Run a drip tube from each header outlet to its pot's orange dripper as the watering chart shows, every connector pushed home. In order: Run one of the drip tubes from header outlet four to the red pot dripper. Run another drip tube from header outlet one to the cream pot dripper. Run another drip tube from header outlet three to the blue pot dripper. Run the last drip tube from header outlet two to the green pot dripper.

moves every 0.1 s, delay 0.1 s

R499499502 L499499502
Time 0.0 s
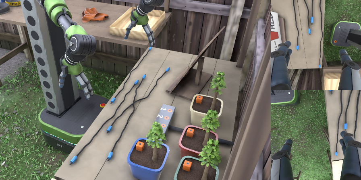C537 R439670476500600500589500454126t500425646i512574647m488574647e410592539 L506657563500600500411500546126t500575645i512426647m488426647e474573622

hold
L499498502
hold
R500498501
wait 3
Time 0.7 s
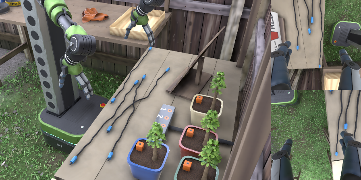C537 R439670476500600500589500454126t500425646i512574647m488574647e410592539 L506656562500600500411500546126t500575645i512426647m488426647e475572622

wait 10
R499499503t500501500i500499500m500499500 L499500503t500499500i500501500m500501500
R501503507499499499500t500509500i500491500m500491500 L502506508499500498500t500491500i500509500m500509500
R503508514497499497500t500512500i500488500m500488500 L507514515499499496500t500488500i500512500m500512500
R507515527495498495500t500511500i500489500m500489500 L513526528498499493500t500489500i500511500m500511500
R509521540493497493500t500510499i500490499m500490499 L518534541497498490500t500489500i500511500m500511500
R511523550493497492500t500511500i500489500m500489500 L520537555497498488500t500489500i500511500m500511500
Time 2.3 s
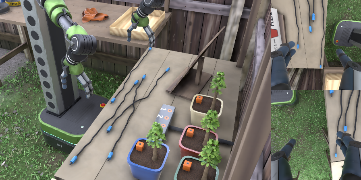C537 R440673480503600498589496455109t500436646i512562647m488562647e408595544 L508661566504600499411504546110t500564646i512437647m488437647e473577626

R512523555493497491500t500511500i500489500m500489500 L520534563497498487500t500489500i500511500m500511500
R512520558494498491500t500512500i500488500m500488500 L518528568497499487500t500489500i500511500m500511500
R512518559494498492500t500511498i500489497m500489497 L516523571498499488500t500489498i500511497m500511497
R512515559495499493500t500511493i500489492m500489492 L514516573498500489500t500489494i500511493m500511493
R512513558496499494500t500512487i500488486m500488486 L512511574499500491500t500488488i500512487m500512487
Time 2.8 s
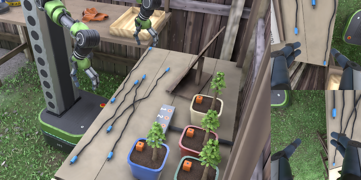C537 R447684506516598487590480460072t500454645i512544645m488544645e395607571 L518676596523597495413523543074t500546645i512455646m488455646e461600655

R512510558497499495500t500512486i500488487m500488487 L511506575499500492500t500488485i500512486m500512486
R512508558498500496500t500511490i500489491m500489491 L509503575500499493500t500489489i500511490m500511490
R511507558498500497500t500511495i500489496m500489496 L508501576501499494500t500489494i500511495m500511495
R511506558t500510498i500490499m500490499 L508499576501499495500t500490498i500510499m500510499
R511505558t500506499i500494499m500494499 L507498576t500498498i500504499m500504499
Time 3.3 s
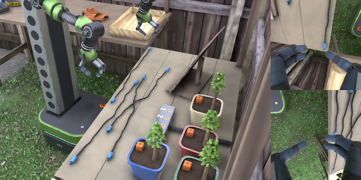C537 R452688531522596482588473462037t500472630i512526631m488526631e386609583 L523679629534594493416533542039t500529630i512473631m488473631e447607674

R511504557t500501499i500499499m500499499 L507497575501500498500t500492496i500508498m500508498
R511503557501500500500t500505498i500496499m500496499 L507496575502500499500t500498499i500501499m500501499
R511502557501501501500t500502500i500499500m500499500 L507496575503499500500t500490497i500506498m500506498
R511502557501501502500t500505498i500497499m500497499 L507497575503499501500t500500502i500500501m500500501
R511501557502501503500t500499501i500500501m500500501 L507498575503499503500t500498500i500503500m500503500
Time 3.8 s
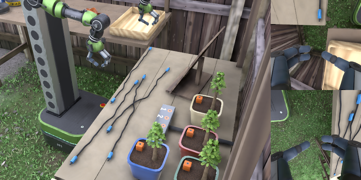C537 R458690557521596481588473461025t500478629i512521630m488521630e382609586 L527677663535593495416534542022t500520627i512480629m488480629e439609682

R512500558502500504500t500499501 L508500575504499504500t500503503i500498502m500498502
R512499558502500505500 L508502575504498506500
R512497558502500507500 L509504575505498508500i500498501m500498501
R513496558503500508500 L509506575505498509500
R513494558503500509500 L509509573506497511500
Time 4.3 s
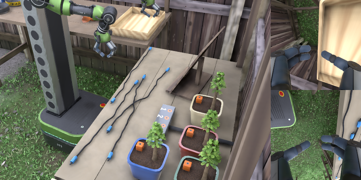C537 R462690580515597482589479460026t500478629i512521631m488521631e386609585 L530678693529596499413526542025t500522630i512479631m488479631e443608684

R512493555503499509500 L509512569506497512500
R510492544503499508500 L508510555506497511500
R507493531502499506500 L505508539505498508500
R503496516 L502503520503499505500
hold
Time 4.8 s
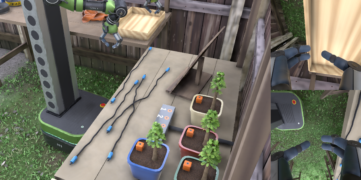C537 R467687603502599485592492461026t500478629i512521631m488521631e400607589 L533683722512599507409508540026t500522630i512479631m488479631e461604691

R498499501 L499498501
hold
hold
hold
B502497500
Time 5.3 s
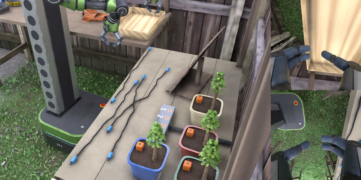C537 R467687604502599486592493461026t500478629i512521631m488521631e400607589 L533683723511599508409507540026t500522630i512479631m488479631e462604691

B506491499
B510485499
B513479499
B517472498
B521466498
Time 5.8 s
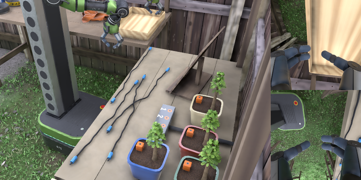C537 R468687597502599485592492460026t500478629i512521631m488521631e401607582 L534683716511599508409507540026t500522630i512479631m488479631e463604684

B525462498
B527458497
B530453497
B532449497
B534446497
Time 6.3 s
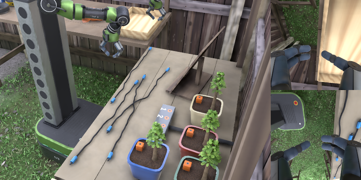C537 R470687567502599485591493460026t500478629i512521631m488521631e403607549 L537683685511599508409507541026t500522630i512479631m488479631e466604650

B535444496
B537442496
B538441496
B538440496
B537440496
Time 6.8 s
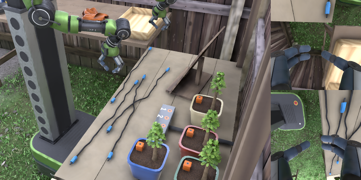C537 R471687528501599486591493458026t500478629i512521631m488521631e404607511 L541683645511599508410507543026t500522630i512479631m488479631e469604611

B537441496
B537443497
B535445497
B533447497
B531451496
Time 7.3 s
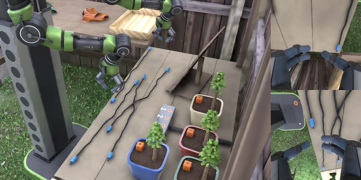C537 R473687493501599486590493457026t500478629i512521631m488521631e405607481 L543683609511599508410507544026t500522630i512479631m488479631e471604581

B529455497
B526459497
L499500501 B523464498
B519470498
B515475499
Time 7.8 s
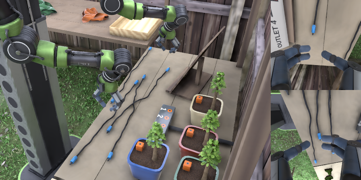C537 R474687461501599486589493456026t500478629i512521631m488521631e406607449 L546683577511599508411507545026t500522630i512479631m488479631e473604547

B512481499
B508488499
B504494499
hold
hold
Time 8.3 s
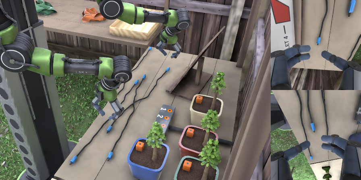C537 R473687452501599486589493456026t500478629i512521631m488521631e406607442 L546683567511599508411507545026t500522630i512479631m488479631e473604540

hold
hold
hold
hold
R499502499 L499502499
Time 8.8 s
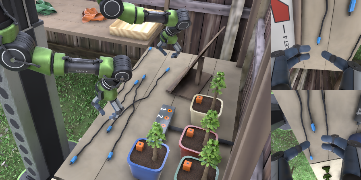C537 R474687453501599485589493456026t500478629i512521631m488521631e406607442 L546683568511599507411507545026t500522630i512479631m488479631e474604540

R499509500e501509500 L498509501e501509500
R499518501e501518500 L499518501e501518500
R498524501e501525500 L499524500e501525500
R499524500e500526500 L499523499e501526500
R499520499e500522500 L499518499e500522500
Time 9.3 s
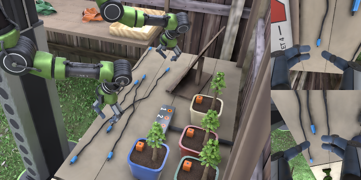C537 R474694453501599485589493456026t500478629i512521631m488521631e406614442 L546690568511599507411507545026t500522630i512479631m488479631e474611540

Re500514500 L499510500e500514500
hold
L498500500
hold
hold
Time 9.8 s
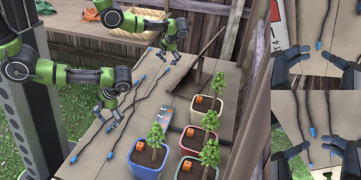C537 R474697453501599485589493456026t500478629i512521631m488521631e406618442 L546694568511599507411507545026t500522630i512479631m488479631e473615540

hold
R499508504501497502500 L498511502501502502500
R500516507502493504500 L497522505502505503500
R500521509503491505500 L497530506503506504500
R500522507503491505500 L498531506503507504500
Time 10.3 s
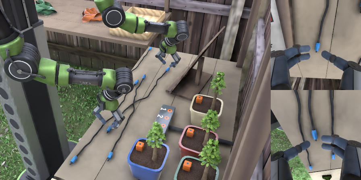C537 R474701454499599487592496460026t500478629i512521631m488521631e409617442 L546699569509599508412504548026t500522630i512479631m488479631e475614540

R500519505502494503500 L498525503
R499514502 L498516501
R498510500 L498509500
R498506499 L498505500
L498503500500500500500
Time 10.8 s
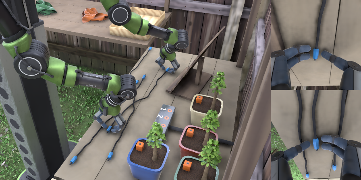C537 R474708456496599489594500466026t500478629i512521631m488521631e416615444 L545708570506599510415500553026t500522629i512479631m488479631e482611541

R499502500
R499502500
Rt500504500i500496500m500495500 Lt500496500i500504500m500504500
Ri500495500 Li500505500m500505500
Rm500495499 Lt500495500m500505500
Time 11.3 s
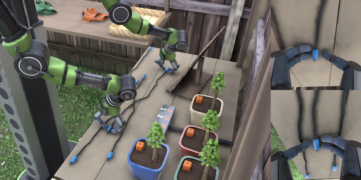C537 R474708456496599489594500466023t500479629i512519630m488519631e416615444 L545708570506599510415500553023t500520629i512480630m488481631e483611542

Rt500504501i500495501m500495500 Lt500496501i500505501m500505500
Rt500504501i500496501m500495500 Lt500496501i500505501m500505500
Rt500504501i500495500m500495500 Lt500496501m500505500
Rt500504501i500495500m500495500 Lt500495500i500505500m500505500
Rt500499500i500495500m500500499 L499501499t500501500i500505500m500500499
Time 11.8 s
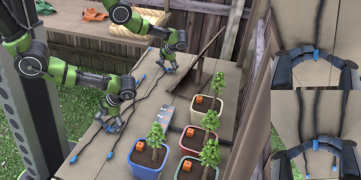C537 R474708456496599489594500466011t500484629i512513631m488512631e416615444 L545708570506599510415500553011t500515629i512487631m488487631e483611542

Rt500502499i500499499m500498499 Lt500498498i500502498m500502498
R499502499t500507496i500496497m500494497 Lt500493495i500505496m500506496
Rt500512493i500493496m500491495 Lt500487492i500508495m500510495
Rt500513492i500491495m500490494 Lt500487492m500510495
Rt500512493 Lt500488493i500509496
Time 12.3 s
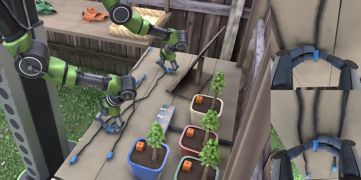C537 R474709456496599489594500466008t500486628i512511630m488511630e416615444 L546709570506599510415500553008t500513628i512489629m488488630e483611542

hold
hold
R500495499501501497500 L497494495498498498500
R502489498503504494500 L495489489494495496500
R506479496506508488500t500509495i500492496m500491495 L493479477487492492500
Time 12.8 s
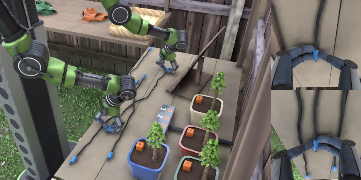C537 R474708456498599490594499466007t500487627i512511630m488511630e415615444 L545708569507599509414502551007t500512627i512488630m488488630e482611541

R509472495509512483500t500507497i500494498m500493497 L490470464481489489500
R513468493511514479500 L489464451477487487500
R517468492512515477500t500509495i500493496m500492496 L489463442474486487500
R520471491512516477500t500510494i500492495m500490495 L491465435473487488500
R522475491512516477500t500512493i500490495m500489494 L493468431473489490500
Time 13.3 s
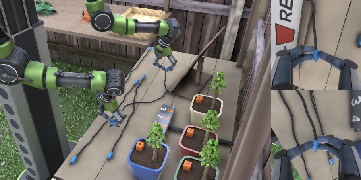C537 R481696454524597502582480447008t500486628i512511630m488511631e399619440 L542695550525595482409530530007t500512627i512488630m488488630e463618538

R523478492511515478500i500491495 L495470429473490492500
R524481492511514478500 L496472428473491493500
R524483491511514478500t500510495i500492496m500491495 L497473427474491494500
R523486491511514479500t500511494i500491495m500490495 L498474427475492495500
R524487491510514480500t500511493 L499475426475492497500
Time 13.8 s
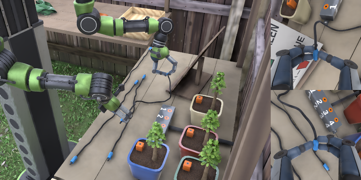C537 R492687450556582509559468426007t500487628i512511630m488511630e388620439 L541682518540578453411546501007t500512627i512488630m488488630e449620535

R524488492510513480500m500489494 L501476426475493498500
R525489492510513480500 L502478425475493498500
R525490492510513480500 L504478425475493499500
R525490492510513480500 L504479425476492500500
R525490492510513481500 L505478426476492500500
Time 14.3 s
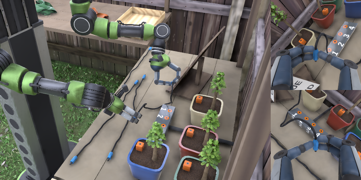C537 R505681446579561506532467411007t500487627i512511630m488511631e384620440 L542671484549556433414544474007t500512627i512488630m488488630e445620534

R525490493510513481500 L506479425476492501500
R525489493510513480500 L508478425476492501500
R525489493510513480500 L510478425476492502500
R525489493510513480500 L511478426475492503500
R525487493510513480500 L512478428476491504500
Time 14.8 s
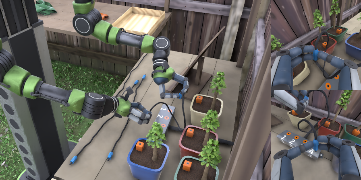C537 R517676443594535496505477403007t500487627i512511630m488511631e386620440 L546661451557532424418529451007t500512627i512488630m488488630e449620532

R523487493509513481500 L513479432477491504500
R518489494508511485500 L511483445481493504500
R512491495506508489500t500510495i500492496m500491495 L508488462487495503500
R506494498t500507497i500493497m500492496 L504493479493497502500
R502497500501502497500
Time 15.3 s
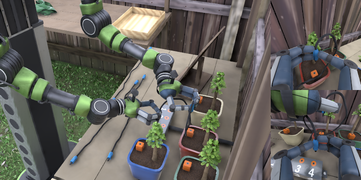C537 R526671440598513483484490402007t500487628i512511630m488511631e394619439 L551652425564513425424508436007t500512627i512488630m488488630e459618524

hold
Rt500508496
hold
hold
R499499500
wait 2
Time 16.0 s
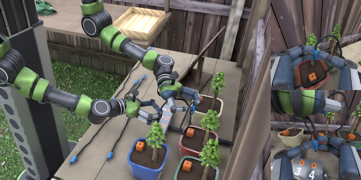C537 R526671440598512483484490402007t500487628i512511631m488511631e394619439 L551652425565513425424507436007t500512627i512488630m488488630e460618523

L498498500
hold
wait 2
L499500501
R499504500e501505500 L499504501e501505499
R499512500e501513500 L499513501e501513499
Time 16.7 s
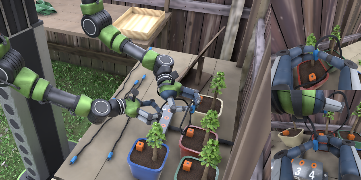C537 R526671440598512483484490402007t500487628i512511631m488511631e394620439 L551652425565513425424507436007t500512627i512488630m488488630e460618524

R499522500e502521500 L499522500e502520499
R500528500e504524500 L499528500e502524498
R500530500e505525500 L499529500e502525498
R499527501e503525500 L499527500499500500500e502525499
R499520501e498525500 L499520500e500525500
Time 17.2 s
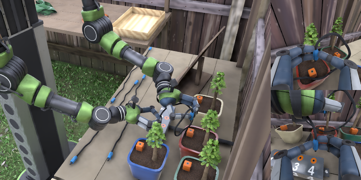C537 R526682440598512482484490402007t500487628i512511631m488511631e395630439 L551663425565513425424507436007t500512627i512488630m488488630e460628523

Re497518500 Le499518501
L499503501
hold
R499500500
hold
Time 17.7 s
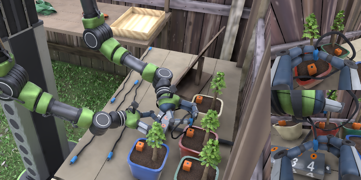C537 R526685440598512483484490402007t500487628i512511631m488511631e394634439 L551667425565512425424507436007t500512627i512488630m488488630e460633524

hold
R502503503500500499500t500510494i500491495m500490495 L503501504501500498500t500487491i500512493m500512493
R503505505499500498500 L506503507501500497500t500486491m500513493
R503507505t500511494 L505505506
R502507503 L503507503
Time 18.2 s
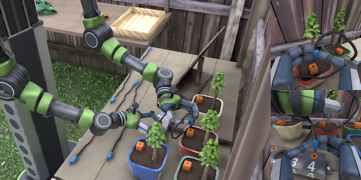C537 R527687441598511482483490402007t500487628i512511631m488511631e396634439 L553668426565511425424509436007t500512627i512488630m488488630e461632523

R500508501m500490494 L500508501
R499510500 L499510501
R499509500 L498510500
R499509500 L499509500
R499508500 L499508500
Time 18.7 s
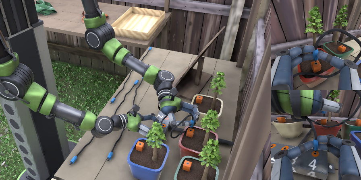C537 R528691441598510482483490402007t500487628i512511631m488511631e400634438 L553672427565511425424509436007t500512627i512488630m488488630e462632522

R499508500 L499508500
R499508501 L499508500
R499509501t500511493i500490494m500489494 L499509500
R499510500t500513492i500489493m500488493 L499510501
R499511500t500514491i500488493m500487493 L500511501
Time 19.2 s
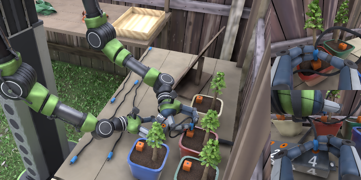C537 R527694441598510482483490402007t500487628i512511631m488511631e402633438 L553675427565511425424510436006t500512627i512488630m488488630e464631521

R499511500t500515491i500487492m500486492 L499511501
R499511500t500514491 L499511500
R500508500
R499507499
R499504499 L499504501
